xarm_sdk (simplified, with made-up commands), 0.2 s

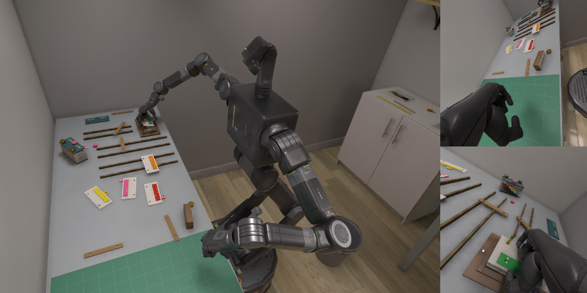R 351 -620 863, 1 19 -98, 100 -3 0, 33, tips 15 14 110, 15 80 113, 6 44 65, -10 43 57, -22 41 52. L 328 379 966, 0 0 -100, -64 77 1, 13, tips 17 -27 106, 17 -67 108, 6 -43 74, -10 -40 66, -21 -39 60. Base. Camera 576 853 1811, -35 -72 -61, -92 39 6
right.set_servo_cartesian([350.7, -620.3, 863.2, -179.9, -10.8, 88.2])
right.set_gripper_position(288)
right.move_thumb(14.6, 14.4, 110.3)
right.move_index(15.4, 79.6, 112.6)
right.move_middle(6.5, 44.3, 64.6)
right.move_ring(-10.1, 42.7, 57.3)
right.move_little(-21.6, 40.9, 52.2)
left.set_servo_cartesian([328.0, 379.2, 966.4, 179.7, -0.1, -139.9])
left.set_gripper_position(111)
left.move_thumb(17.2, -27.5, 105.9)
left.move_index(17.2, -67.0, 107.7)
left.move_middle(5.9, -43.0, 73.6)
left.move_ring(-9.5, -40.1, 65.9)
left.move_little(-21.2, -38.8, 59.8)
base.move(0.0, 0.0, 0.0)

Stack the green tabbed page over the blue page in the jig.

right.set_servo_cartesian([350.7, -620.0, 864.9, -180.0, -10.8, 88.2])
right.set_gripper_position(307)
right.move_thumb(13.6, 12.4, 114.3)
right.move_index(15.4, 81.6, 116.6)
right.move_middle(6.5, 43.8, 64.8)
right.move_ring(-10.2, 42.9, 57.1)
right.move_little(-21.0, 40.5, 52.7)
left.set_servo_cartesian([327.9, 379.2, 966.4, 179.7, -0.1, -139.9])
left.set_gripper_position(115)
left.move_thumb(16.7, -26.8, 106.4)
left.move_index(17.1, -66.8, 107.6)
left.move_middle(5.9, -43.1, 73.3)
left.move_ring(-9.6, -40.5, 65.7)
left.move_little(-21.2, -39.0, 59.2)
base.move(0.1, 0.0, 0.0)
